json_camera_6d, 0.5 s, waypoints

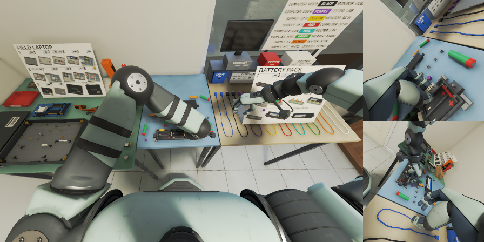R 268 -42 547, 0 53 85, -94 -29 18, 24, tips 12 21 105, 20 58 105, 5 57 105, -8 34 55. L 59 39 656, 3 49 87, 3 87 -49, 14, tips 13 -26 105, 20 -52 106, 5 -52 105, -9 -34 52. Base. Head 0 58. Camera 607, 0 -53 -85
{"right": {"position": [0.268, -0.042, 0.547], "rotation": [-0.344, 0.794, -0.501, -0.939, -0.294, 0.180], "gripper": 0.024, "thumb": [0.012, 0.021, 0.105], "index": [0.020, 0.058, 0.105], "middle": [0.005, 0.057, 0.105], "ring": [-0.008, 0.034, 0.055]}, "left": {"position": [0.059, 0.039, 0.656], "rotation": [0.999, -0.040, -0.012, 0.029, 0.870, -0.491], "gripper": 0.014, "thumb": [0.013, -0.026, 0.105], "index": [0.020, -0.052, 0.106], "middle": [0.005, -0.052, 0.105], "ring": [-0.009, -0.034, 0.052]}, "base": [0.000, 0.000, 0.000], "head": [-0.001, 1.014]}

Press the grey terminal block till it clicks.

{"right": {"position": [0.268, -0.042, 0.547], "rotation": [-0.345, 0.794, -0.501, -0.939, -0.293, 0.181], "gripper": 0.024, "thumb": [0.012, 0.021, 0.105], "index": [0.020, 0.057, 0.105], "middle": [0.005, 0.057, 0.105], "ring": [-0.008, 0.034, 0.055]}, "left": {"position": [0.061, 0.032, 0.642], "rotation": [1.000, -0.027, 0.009, 0.028, 0.850, -0.526], "gripper": 0.014, "thumb": [0.012, -0.026, 0.104], "index": [0.020, -0.052, 0.106], "middle": [0.005, -0.052, 0.105], "ring": [-0.009, -0.034, 0.055]}, "base": [0.000, 0.000, 0.000], "head": [-0.001, 1.014]}
